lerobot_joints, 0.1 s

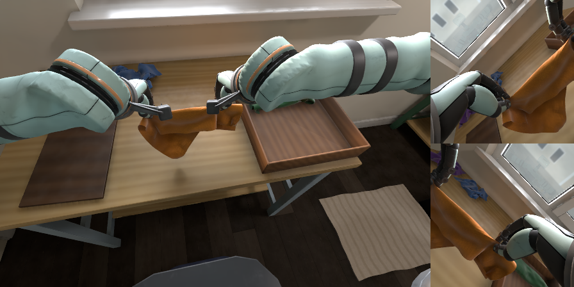R joints 96 65 -71 131 81 -95 119, 502 -102 170, 10 9 -99, 99 6 11, 0, tips 13 36 103, 18 47 104, 3 47 104. L joints 84 49 -55 127 87 -119 126, 499 59 170, 10 -9 -99, -99 4 -10, 0, tips 13 -37 102, 18 -48 104, 4 -46 103. Torso joints 154. Base. Camera 199 -16 492, 53 -14 -84, -18 -98 5
{"right_j1.pos": 95.9, "right_j2.pos": 65.2, "right_j3.pos": -70.9, "right_j4.pos": 131.1, "right_j5.pos": 81.1, "right_j6.pos": -94.7, "right_j7.pos": 118.8, "right_grip.pos": 0, "right_thumb_x.pos": 13.0, "right_thumb_y.pos": 35.6, "right_thumb_z.pos": 102.7, "right_index_x.pos": 17.6, "right_index_y.pos": 47.4, "right_index_z.pos": 104.4, "right_middle_x.pos": 3.0, "right_middle_y.pos": 46.8, "right_middle_z.pos": 104.2, "left_j1.pos": 83.9, "left_j2.pos": 49.0, "left_j3.pos": -54.6, "left_j4.pos": 127.2, "left_j5.pos": 86.5, "left_j6.pos": -119.2, "left_j7.pos": 125.8, "left_grip.pos": 0, "left_thumb_x.pos": 13.4, "left_thumb_y.pos": -36.7, "left_thumb_z.pos": 101.9, "left_index_x.pos": 17.6, "left_index_y.pos": -47.6, "left_index_z.pos": 104.0, "left_middle_x.pos": 3.7, "left_middle_y.pos": -46.2, "left_middle_z.pos": 103.4, "t1.pos": 154.2, "forward.pos": 0.0, "left.pos": 0.0, "turn_left.pos": 0.0}

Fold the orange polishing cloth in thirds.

{"right_j1.pos": 94.3, "right_j2.pos": 64.2, "right_j3.pos": -71.0, "right_j4.pos": 128.3, "right_j5.pos": 78.9, "right_j6.pos": -92.8, "right_j7.pos": 116.3, "right_grip.pos": 1, "right_thumb_x.pos": 13.4, "right_thumb_y.pos": 41.1, "right_thumb_z.pos": 100.6, "right_index_x.pos": 17.1, "right_index_y.pos": 41.5, "right_index_z.pos": 102.2, "right_middle_x.pos": 3.2, "right_middle_y.pos": 44.6, "right_middle_z.pos": 103.2, "left_j1.pos": 82.1, "left_j2.pos": 48.1, "left_j3.pos": -54.2, "left_j4.pos": 124.5, "left_j5.pos": 83.3, "left_j6.pos": -116.8, "left_j7.pos": 122.1, "left_grip.pos": 0, "left_thumb_x.pos": 13.6, "left_thumb_y.pos": -41.6, "left_thumb_z.pos": 100.0, "left_index_x.pos": 17.3, "left_index_y.pos": -43.0, "left_index_z.pos": 102.2, "left_middle_x.pos": 3.7, "left_middle_y.pos": -45.9, "left_middle_z.pos": 103.4, "t1.pos": 154.2, "forward.pos": 0.0, "left.pos": 0.0, "turn_left.pos": 0.0}
